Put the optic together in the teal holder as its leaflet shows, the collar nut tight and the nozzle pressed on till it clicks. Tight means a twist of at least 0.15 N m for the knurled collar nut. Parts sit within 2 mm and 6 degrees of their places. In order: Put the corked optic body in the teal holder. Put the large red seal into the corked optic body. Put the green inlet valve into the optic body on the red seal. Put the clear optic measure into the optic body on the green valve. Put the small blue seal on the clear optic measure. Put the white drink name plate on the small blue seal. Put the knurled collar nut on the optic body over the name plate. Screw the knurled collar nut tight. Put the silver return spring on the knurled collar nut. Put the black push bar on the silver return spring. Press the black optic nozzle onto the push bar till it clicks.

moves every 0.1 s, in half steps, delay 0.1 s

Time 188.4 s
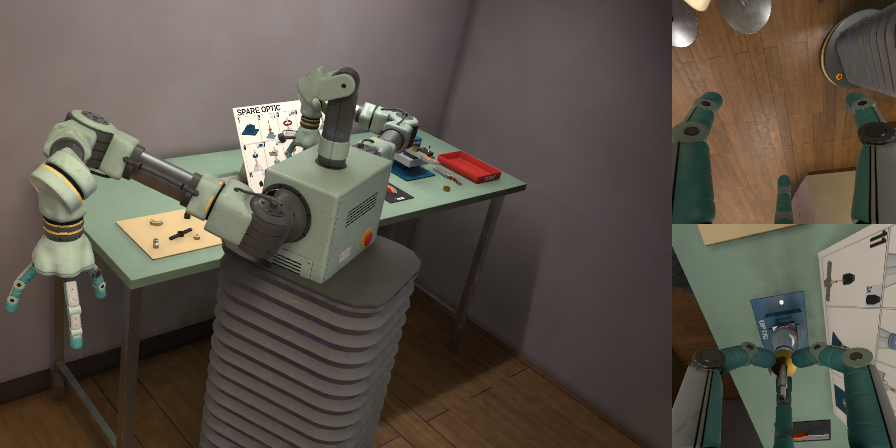C527 R515720765500600497499503600021t500481632i516509632m483510632e580665739 L419686498500600500548500588142t500582647i571459647m429459647e408637565

R502496498502586498500
R500496498500618496500
R500498498500634496500
R500498498500640496500t500510494i484492489m515490489
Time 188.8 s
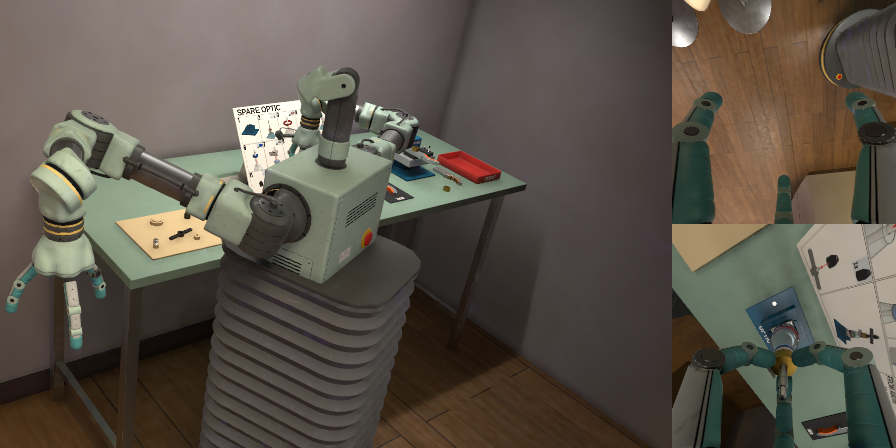C527 R515720765500600498542502591021t500481632i516508632m484510632e580665739 L419686498500600500548500588142t500582647i571459647m429459647e408637565

R502496498500642496500t500512493i482491487m517489487
R502496498500642498500t500513492i480491485m518488485
R502496498500642496500t500513491
R504498498500642496500m518488484
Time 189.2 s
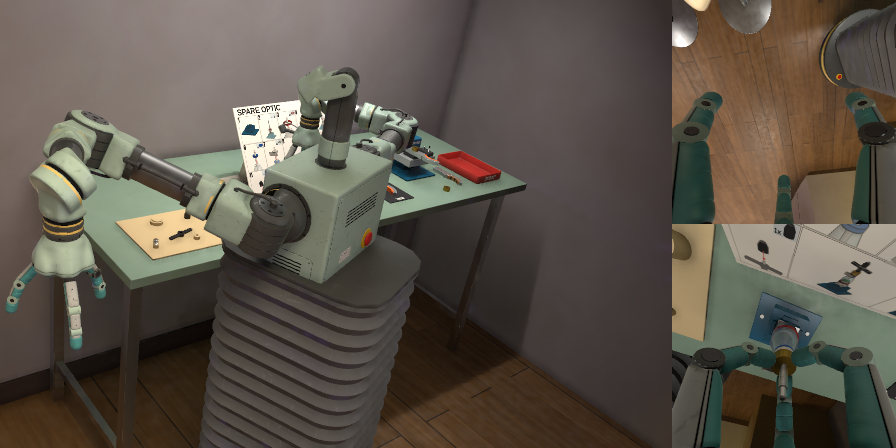C527 R515720765500600497594501535021t500481632i517508632m484510632e580666739 L419686498500600500548500588142t500582647i571459647m429459647e408637565

R504498498500642496500
R504498496502642496500
R502496496500642496500
R502496496500642496500
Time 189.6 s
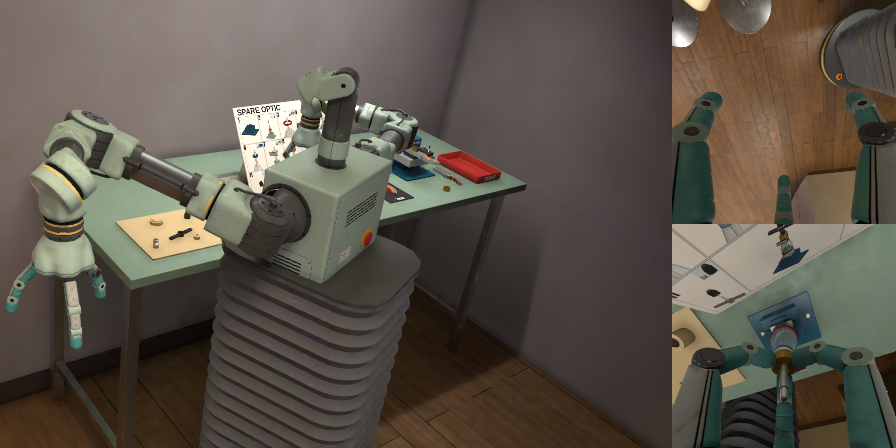C527 R515720765500600498591499459021t500482631i517508632m484510632e581666739 L419686498500600500548500588142t500582647i571459647m429459647e408637565

R502496496500642496500
R502496494500642496500
R502496494500642496500
R502496494500642496500
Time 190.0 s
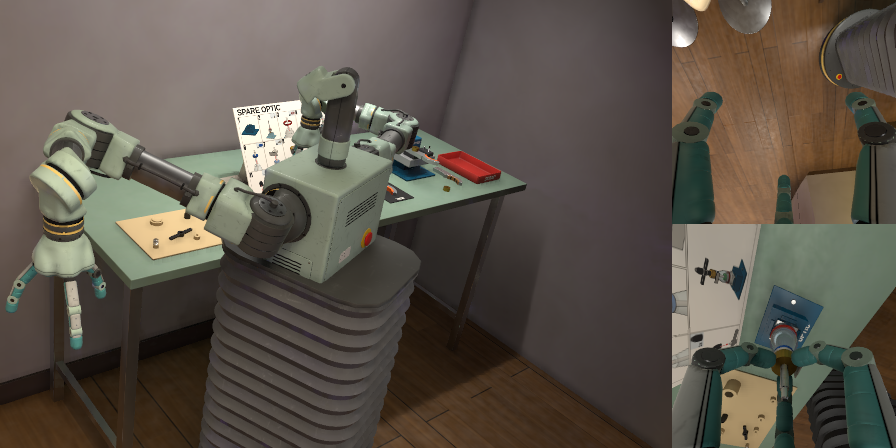C527 R515720765500600498536498407021t500482631i517508632m484510632e581666739 L419686498500600500548500588142t500582647i571459647m429459647e408637565

R500496496500642496500
R500496496500642496500
R500496496500642498500
R500496494500642498500t500509495i483494488m513489488
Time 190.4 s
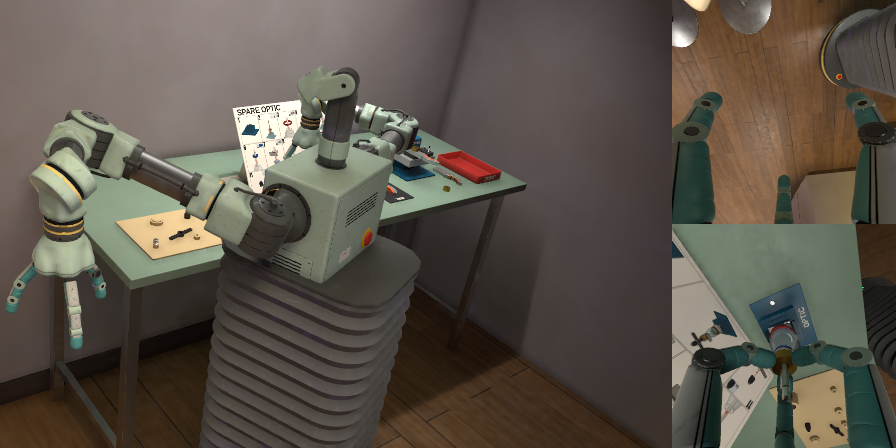C527 R516720765500600498460498408021t500482631i517508632m485510632e581666739 L419686498500600500548500588142t500582647i571459647m429459647e408637565

R500496494500642498500t500508496i484495490m511489490
R500498496498642498500
R500498496498642496500
R498498498500642496500
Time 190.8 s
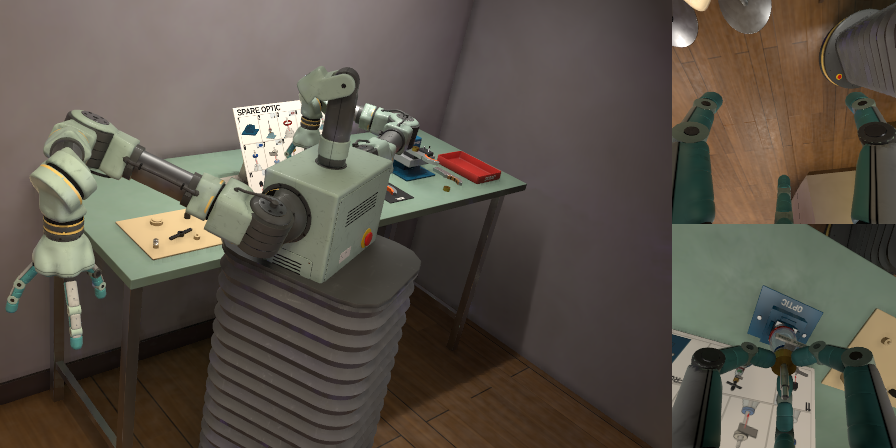C527 R515720764500600498407499462021t500481631i517508632m485510632e581666739 L419686498500600500548500588142t500582647i571459647m429459647e408637565

R498496498500636496500t500510494i482494488m513488489
R500496498500600498500t500512493i480494486m514487487
R500496498500558500500t500513492i478494484m516485485
hold
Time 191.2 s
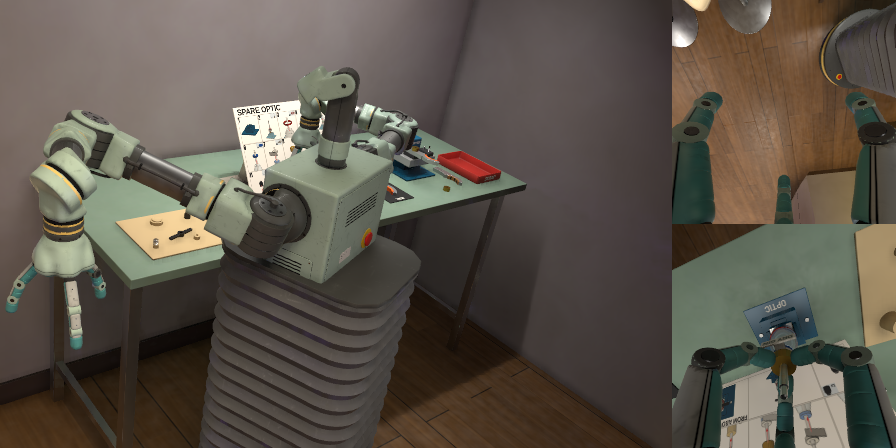C527 R515720764501600498404501528021t500481631i517507632m485511631e580667739 L419686498500600500548500588142t500582647i571459647m429459647e408637565

Rm515485485
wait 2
Rt500510494i482495488m512488489
Rt500503498i493498497m504495497
Rt500499500i501500500m499500500
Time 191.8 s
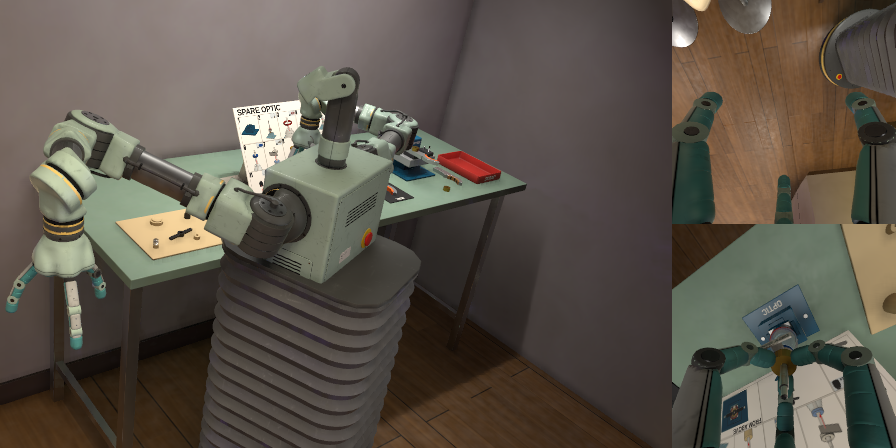C527 R515720764500600498406501533021t500481631i517507632m485511631e580667739 L419686498500600500548500588142t500582647i571459647m429459647e408637565

Rt500498500i502501500m498501500
Rt500497500i502502500m497502500
Rt500496500i503503500m496502500
Rt500494500i504505500m494502500
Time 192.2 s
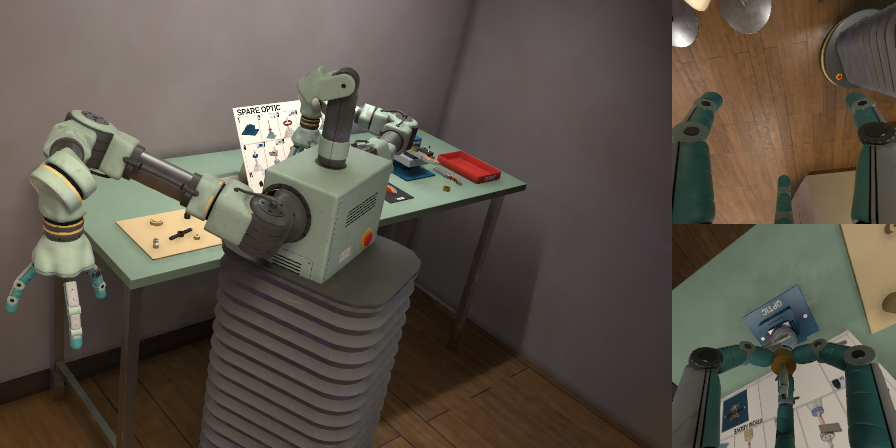C527 R515720764500600498406501534026t500478632i520508633m483512632e580667739 L419686498500600500548500588142t500582647i571459647m429459647e408637565

Rt500496501
Rm497500501
Ri501502500
hold
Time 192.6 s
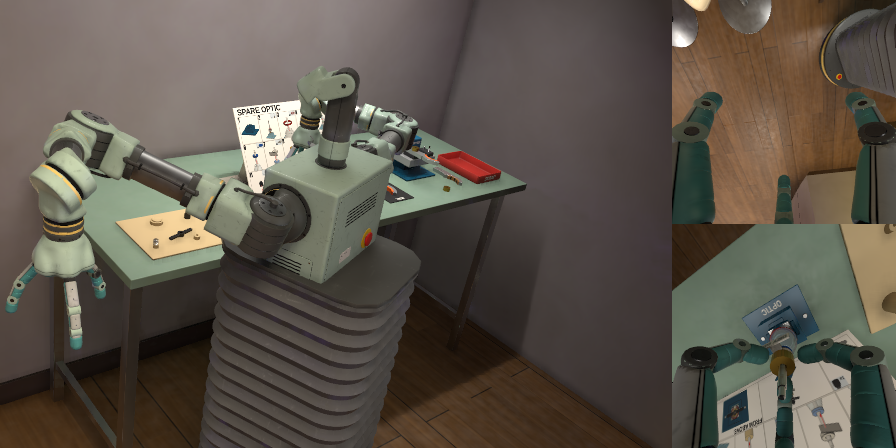C527 R515720764500600498406501534037t500474633i523513633m477513633e580667739 L419686498500600500548500588142t500582647i571459647m429459647e408637565

Ri500501500m499500500
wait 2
R502478496
R500454496
R499418494
R489398485500498500500
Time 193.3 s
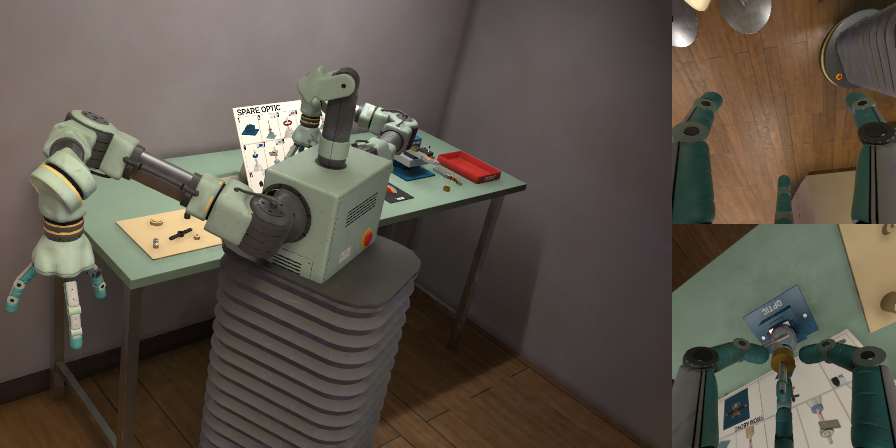C527 R515716764500600498406501534037t500474633i523513633m477514633e580666740 L419686498500600500548500588142t500582647i571459647m429459647e408637565

R465414459500488500500
R438450431500480500500
R417486409500472500500
R406508400500468500500
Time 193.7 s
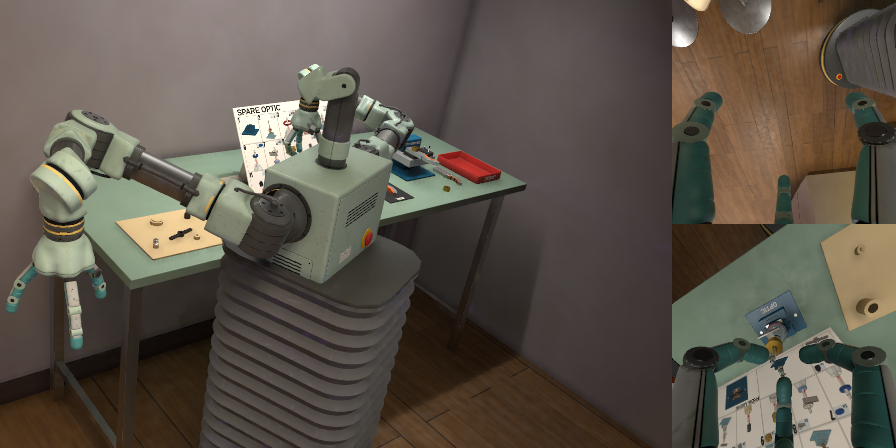C527 R509704758500600498404501527037t500474633i523513633m477514633e572667742 L419686498500600500548500588142t500582647i571459647m429459647e408637565

R404520396500468500500
R404524394500468500500
R405526392500468502500
R404526394500468502500
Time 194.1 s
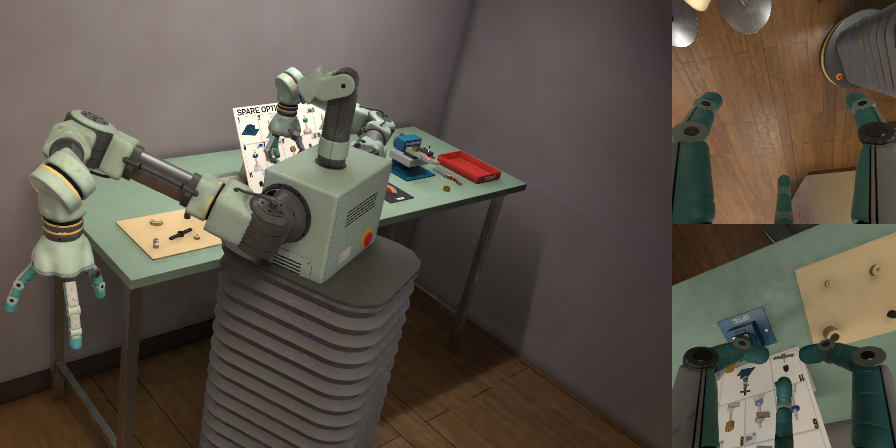C527 R493708742501600498401501510037t500474633i523513633m477514633e558672745 L419686498500600500548500588142t500582647i571459647m429459647e408637565

R402526394500466502500
R402526394500466502500
R402526394500466502500e374516490
R402526394500468502500e371514481
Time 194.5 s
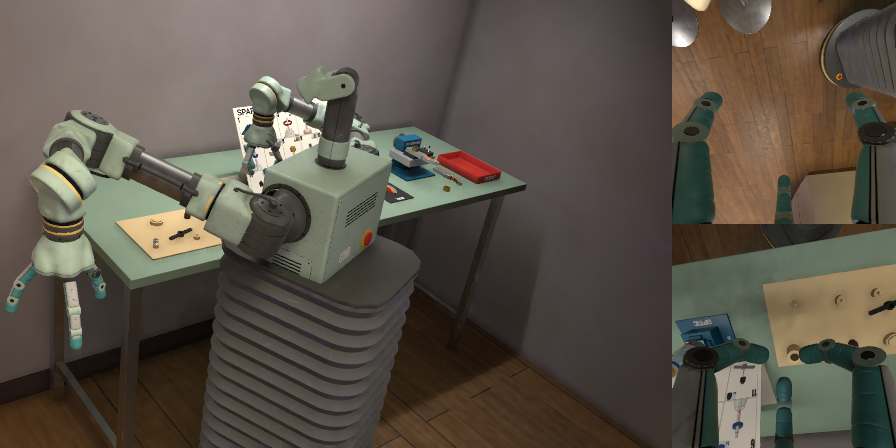C527 R478712725501600499400501492037t500474633i523513633m477514633e539676745 L419686497500600500548500588142t500582647i571459647m429459647e408637565

R404526394500468502500e370514473
R404526394500468502500
R404526396500468502500
R404526396500466502500
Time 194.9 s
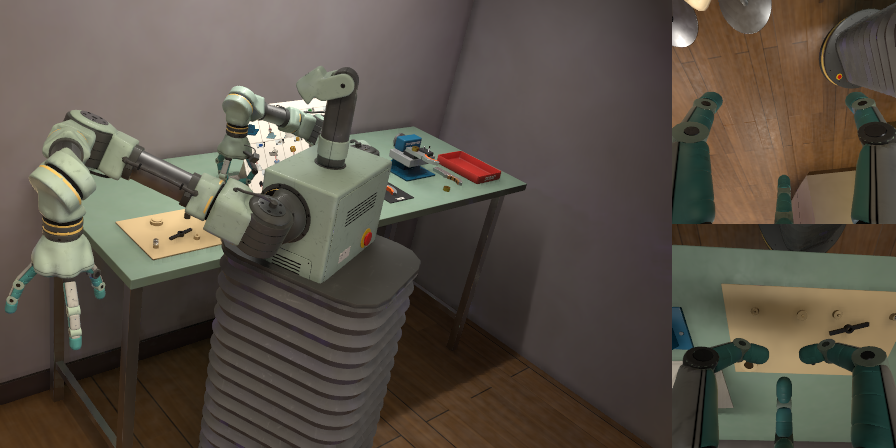C527 R462717708501600499403500474037t500474633i523513633m477514633e518679740 L419686497500600500548500588142t500582647i571459647m429459647e408637565

R404526396500466500500
R404526394502466500500
R404526394502468502500
R404526396500468502500
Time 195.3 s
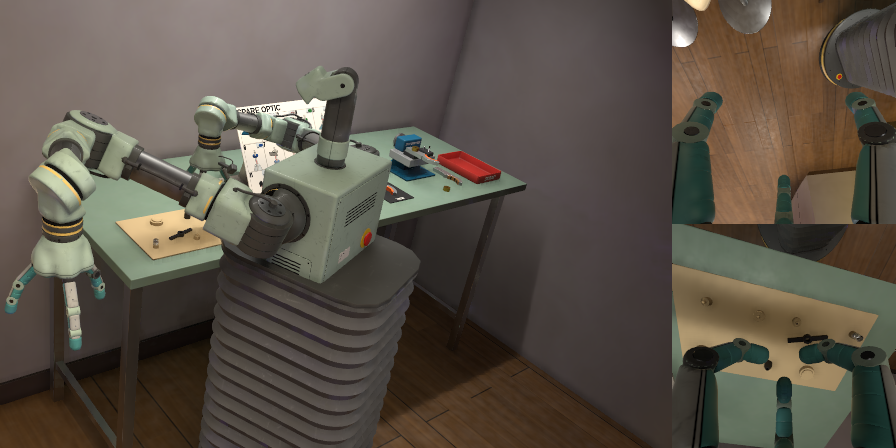C527 R446722692501600499410501456037t500474633i523513633m477514633e498681730 L419686497500600500548500588142t500582647i571459647m429459647e408637565

R406528398500468502500
R408536400500466502500e405504416
R421556413500464502500e422514421
R440574431500466502500
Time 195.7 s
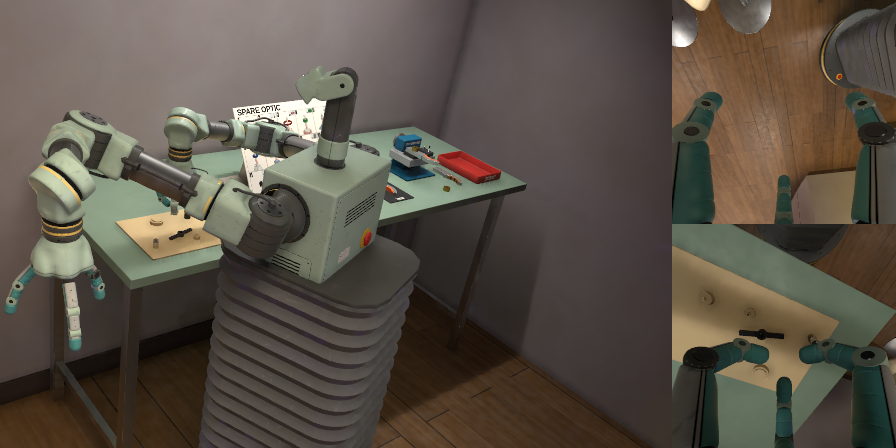C527 R430727675501600500419501441037t500474633i523513633m477514633e482682717 L419686497500600500548500588142t500582647i571459647m429459647e408637565

R463576457500470502500
R482566476500478502500
R493542491
R500522498500494502500
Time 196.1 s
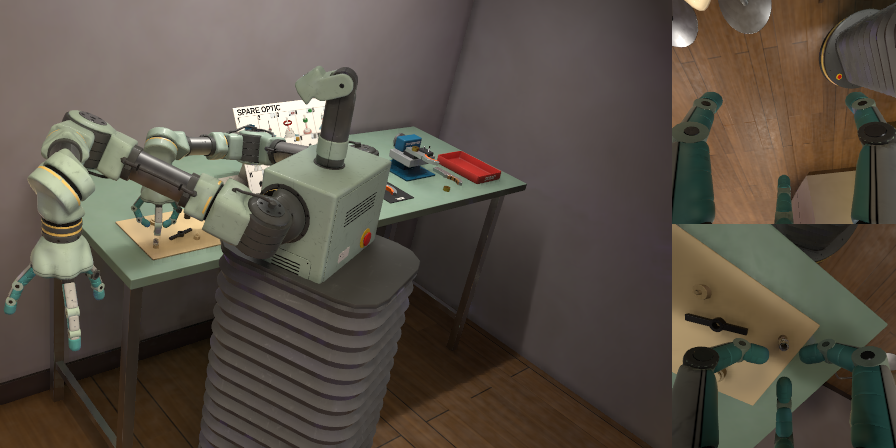C527 R424739668501600500430501429037t500474633i523513633m477514633e479687711 L419686497500600500548500588142t500582647i571459647m429459647e408636565

hold
hold
hold
hold
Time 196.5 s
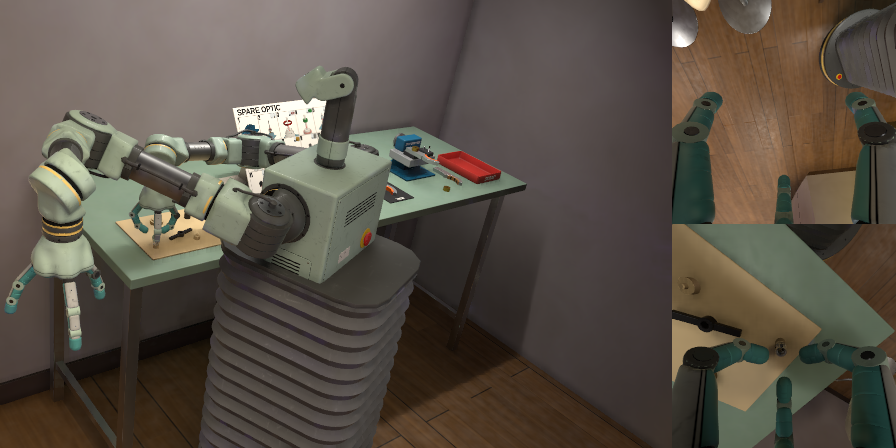C527 R423741668500600500431500428037t500474633i523513633m477514633e479688711 L419686497500600500548500588142t500582647i571459647m429459647e408637565

hold
hold
R504496502
hold
R504498502
R504498502
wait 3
R506512502t500505500i495498500m504497500
R508526505
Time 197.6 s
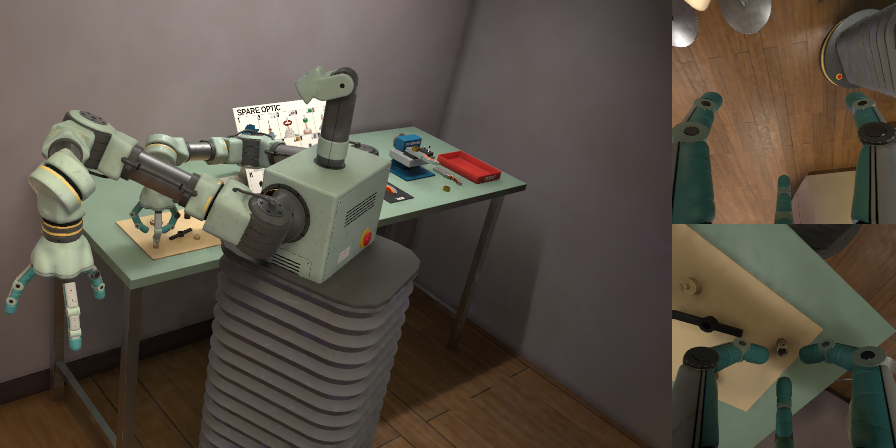C527 R424741668500600500431500428037t500474633i523513633m477514633e479688711 L419686497500600500548500588142t500582647i571459647m429459647e408637565

R508536505i496497500m504497500
R506534502t500500499i499499499m502499499
R504522502t500502498i496497497m504498497
Rt500499500i499499500m501500500
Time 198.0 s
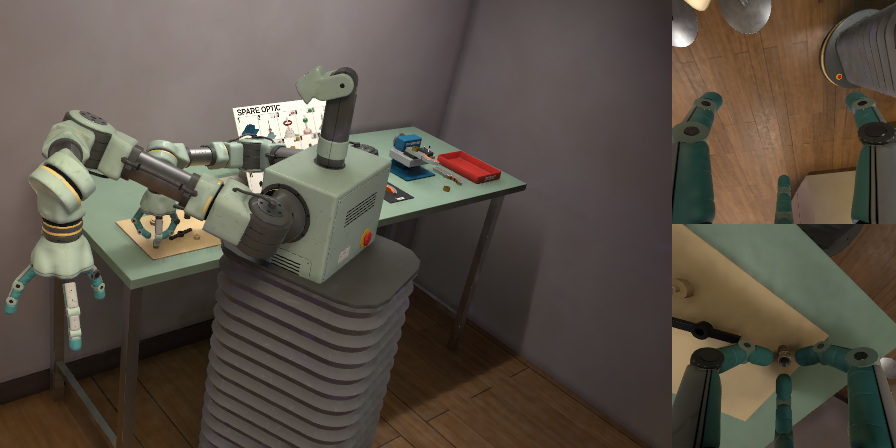C527 R424746669500600500431500428027t500478632i519511632m481511632e481692711 L419686497500600500548500588142t500582647i571459647m429459647e408637565

R502502500t500501500i496498499m504498499
Rt500501502i501501502m500500502
Rt500502499i498499499m502499499
Rt500501500i502501501m499501501
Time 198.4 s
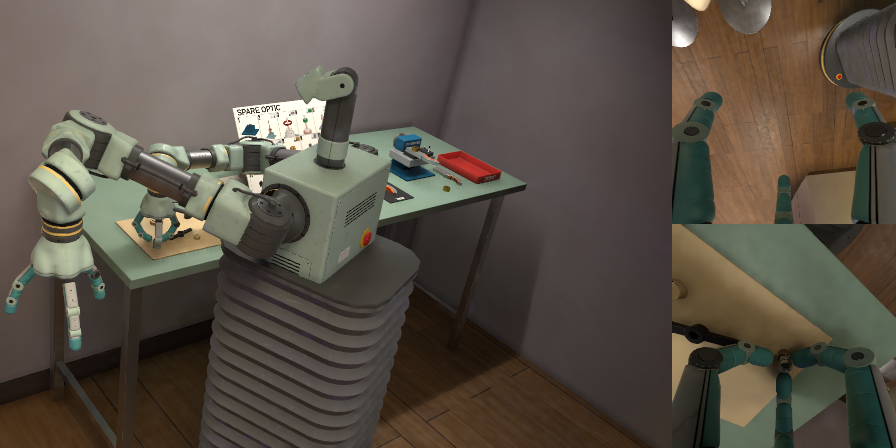C527 R424747669500600500431500428023t500479633i516509632m483510632e481692711 L419686497500600500548500588142t500582647i571459647m429459647e408637565

Rt500504500i497498501m503498501
Rt500504501i497498501
Rt500504500i496498500m504498500
Rt500504500i495497500m505497500
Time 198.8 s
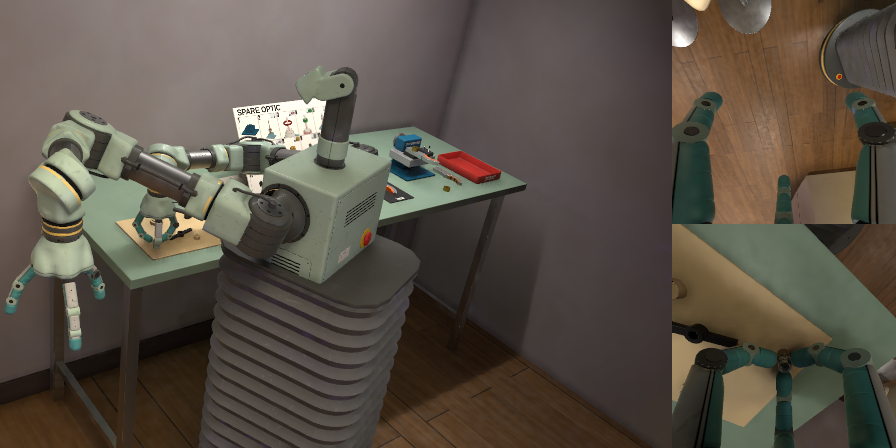C527 R424747669500600500431500428016t500484632i514508633m486508633e481692711 L419686497500600500548500588142t500582647i571459647m429459647e408637565

Rt500504500i495498500
Rt500504500i496498500m504497500
Rt500500499i498499498m502499498
Rt500502498i496497496m505498496
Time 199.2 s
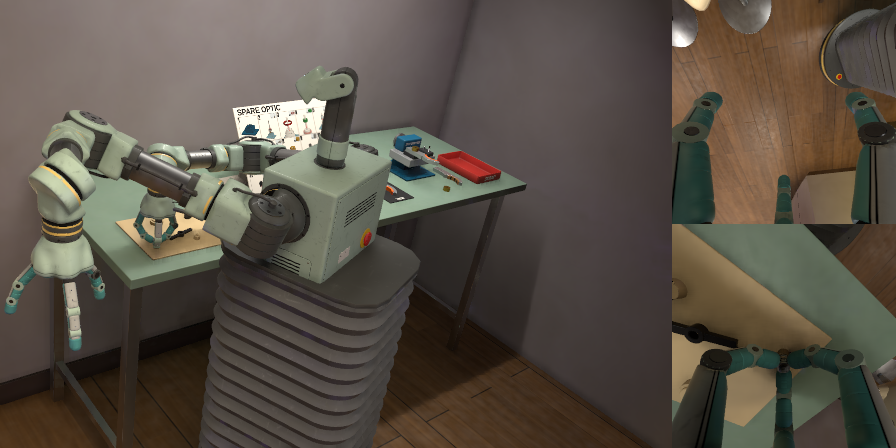C527 R424747669500600500431500428011t500486633i511507634m488506634e481692711 L419686497500600500548500588142t500582647i571459647m429459647e408637565

hold
Rm504498497
hold
hold
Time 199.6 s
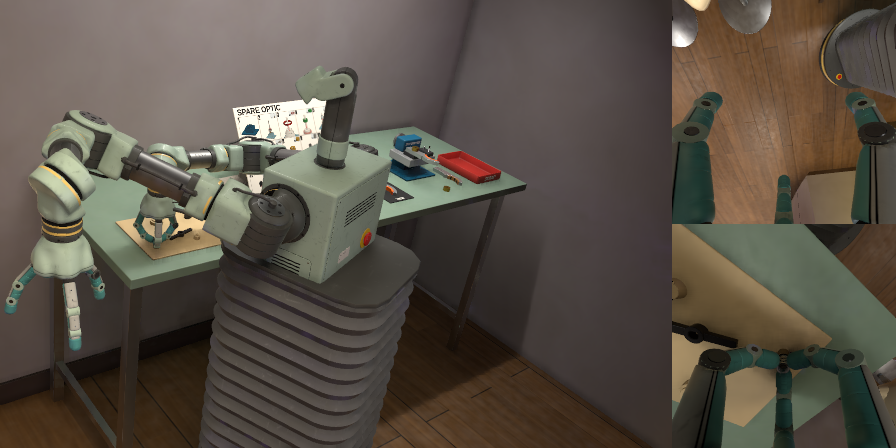C527 R424747669500600500431500428010t500486632i511506632m489506632e481692711 L419686497500600500548500588142t500582647i571459647m429459647e408637565

R504486500
R504472500
R504450502
R507432507
R522412522
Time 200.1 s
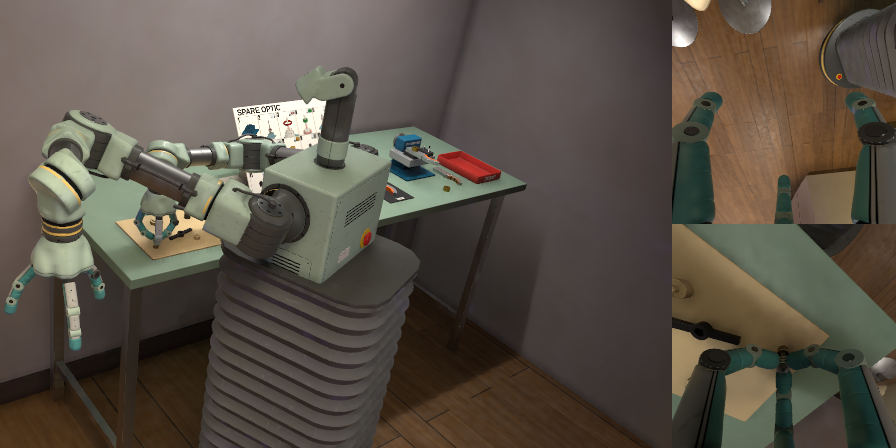C527 R424743669500600500431500428010t500486632i511506632m489506632e480688712 L419686497500600500548500588142t500582647i571459647m429459647e408637565

R539400537
R561406561
R578422579
R591442592
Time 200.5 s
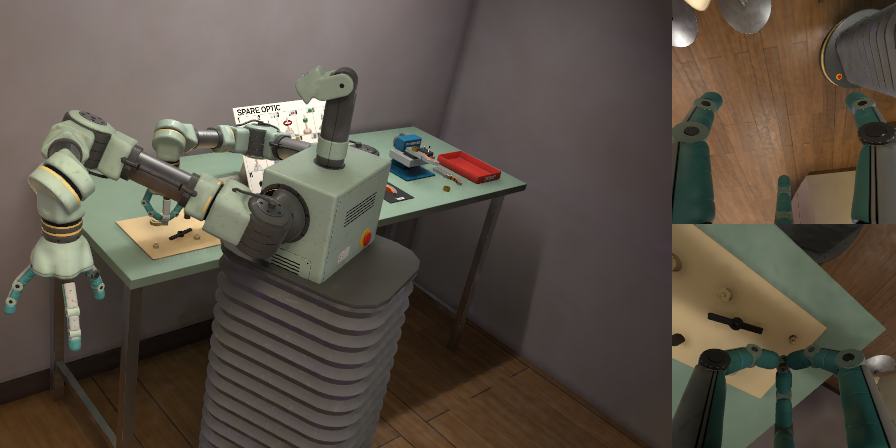C527 R430728675500600500431500428010t500486632i511506632m489506632e486679721 L419686497500600500548500588142t500582647i571459647m429459647e408636565

R596454598
R598460600
R600462601
R600464601
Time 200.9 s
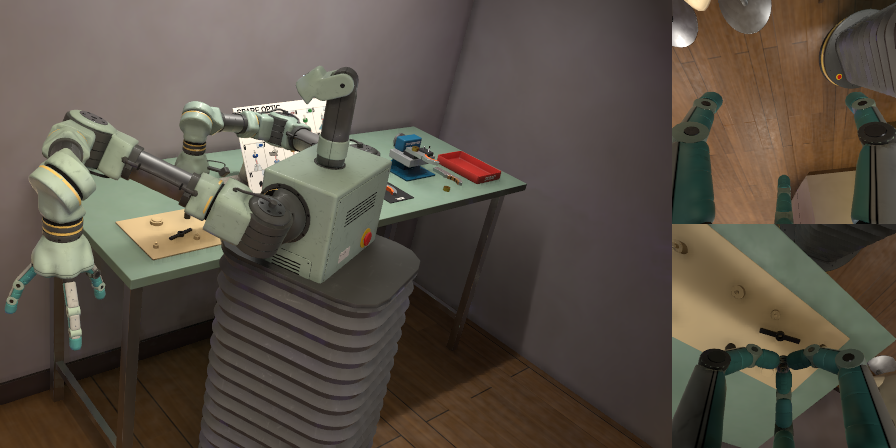C527 R445721691500600500431500428010t500486632i511506632m489506632e503674734 L419686497500600500548500588142t500582647i571459647m429459647e408637565

R600464601
R598464600
R598464600
R600464599
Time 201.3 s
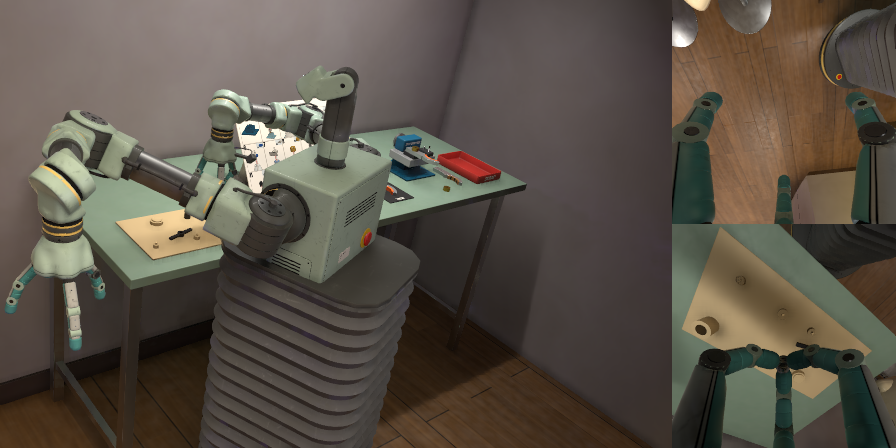C527 R460715707500600500431500428010t500486632i511506632m489506632e523670742 L419686497500600500548500588142t500582647i571459647m429459647e408637565

R600462601
R600462599
R598464600
R598464598
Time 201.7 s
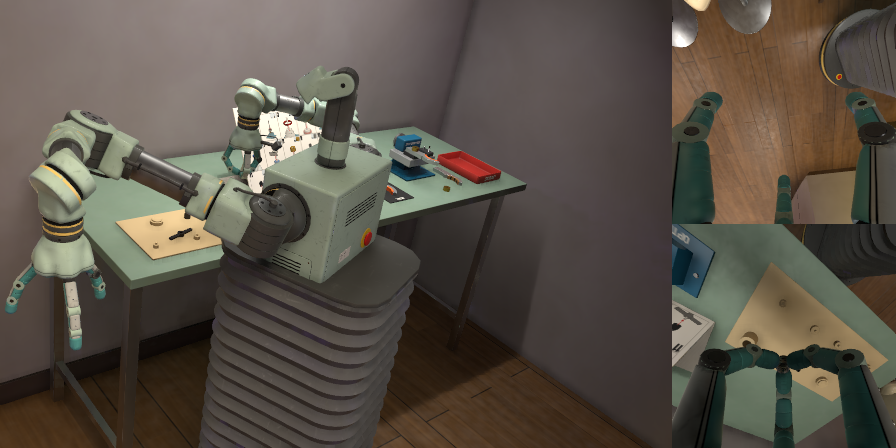C527 R476710723500600500431500428010t500486632i511506632m489506632e544665746 L419686497500600500548500588142t500582647i571459647m429459647e408637565

R598464598
R598464598t500503497i497498498m503498498
R598466600
R600472601
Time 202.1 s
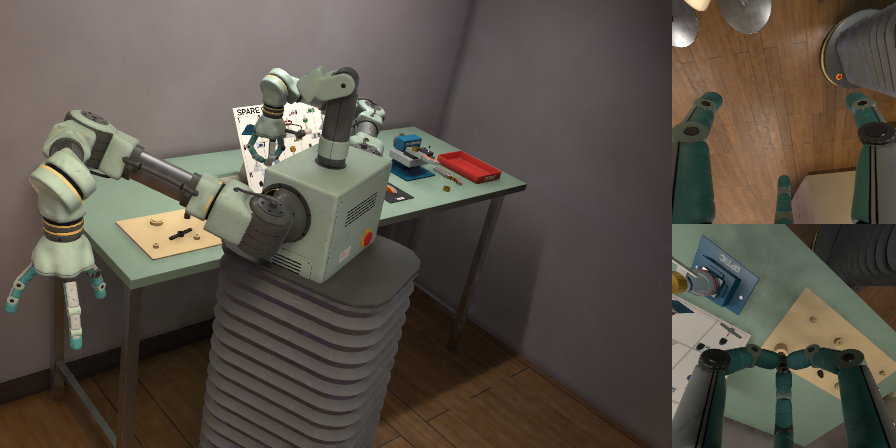C527 R491704739500600500431499428010t500486632i511506632m489506632e562662745 L419686497500600500548500588142t500582647i571459647m429459647e408637565

R600480601
R598492596
R591504590
R574508574
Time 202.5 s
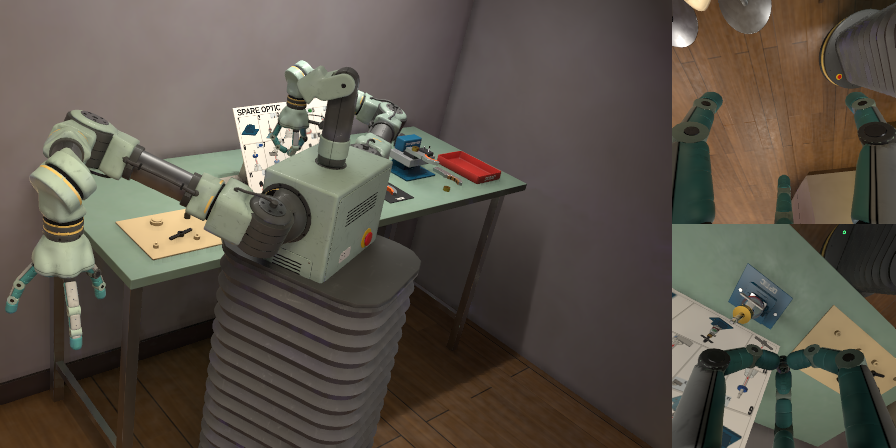C527 R507702755500600499431499428010t500486631i511506632m489506632e575662741 L419686498500600500548500588142t500582647i571459647m429459647e408637565

R556508555
R536504531
hold
hold
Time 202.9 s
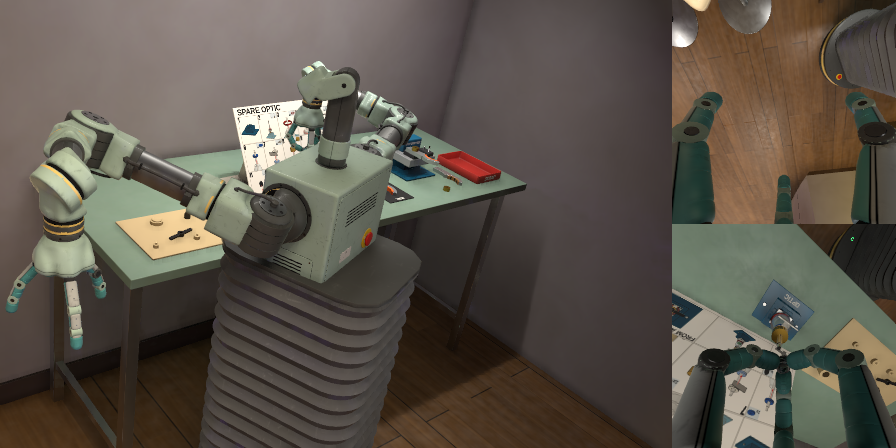C527 R515703764500600499431499428010t500486631i511506632m489506632e579662740 L419686498500600500548500588142t500582647i571459647m429459647e408637565

hold
hold
hold
Rt500502499
R500496496
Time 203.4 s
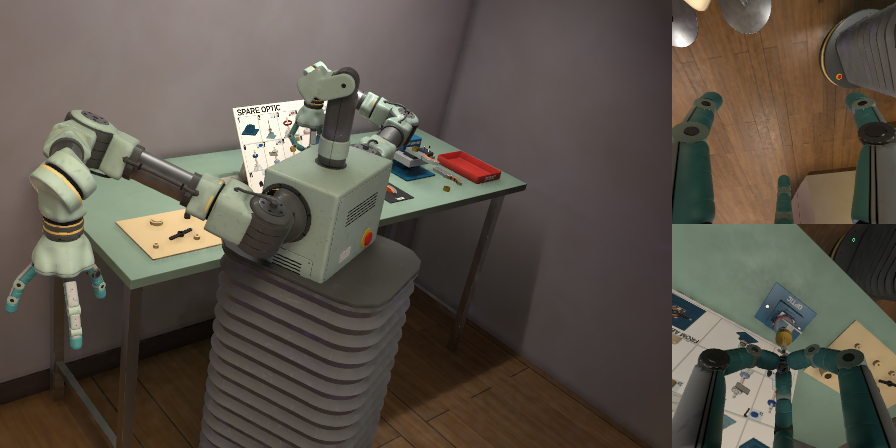C527 R516703765500600500431500428010t500486631i511506632m489506632e579662740 L419686498500600500548500588142t500582647i571459647m429459647e408637565

R498496496
hold
hold
R500498496
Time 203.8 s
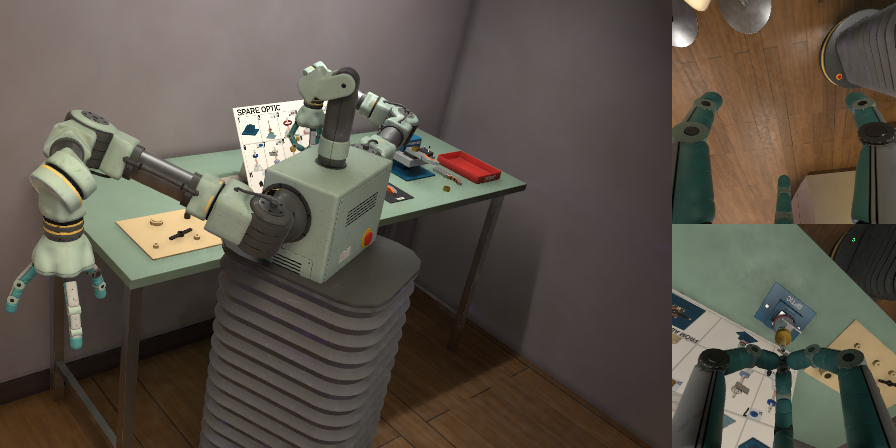C527 R515703764500600500431500428010t500486631i511506632m489506632e579662740 L419686498500600500548500588142t500582647i571459647m429459647e408637565

hold
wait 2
R502506498
R502516498
R502522500
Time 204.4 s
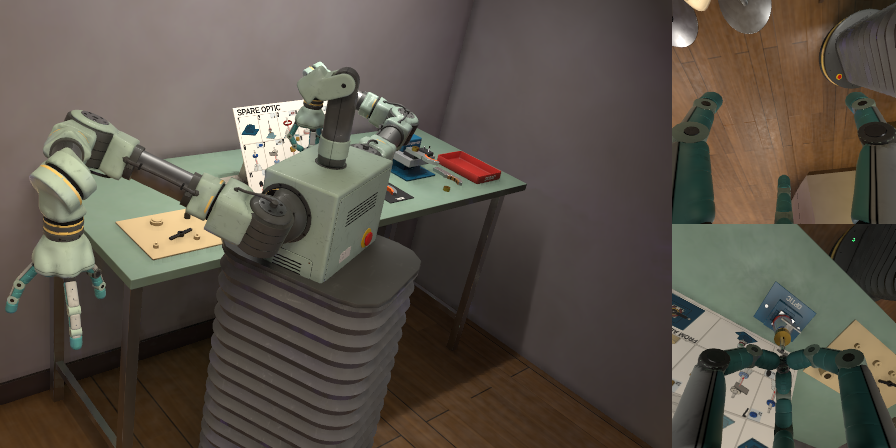C527 R515705764500600500431500428010t500486631i511506632m489506632e579663740 L419686498500600500548500588142t500582647i571459647m429459647e408637565

R500524498
R500524498
R500522498
R502522498
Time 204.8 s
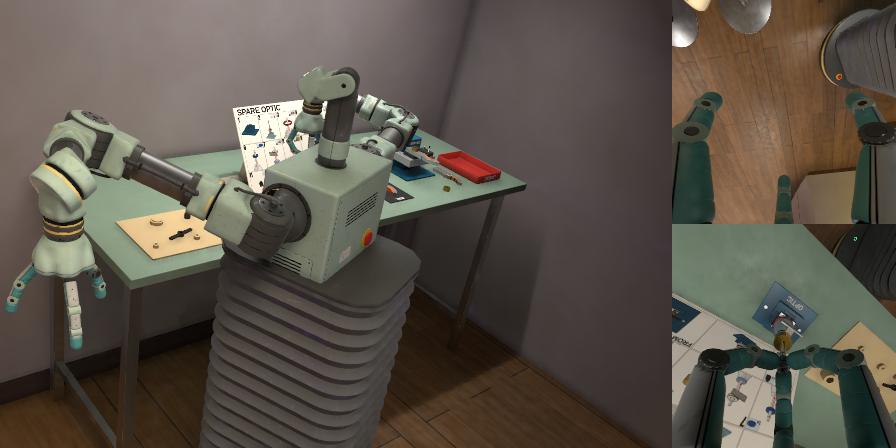C527 R515709764500600500431500428010t500486631i511506632m489506632e580663740 L419686498500600500548500588142t500582647i571459647m429459647e408637565

R502522498
R502528498
R502534498
R502534498
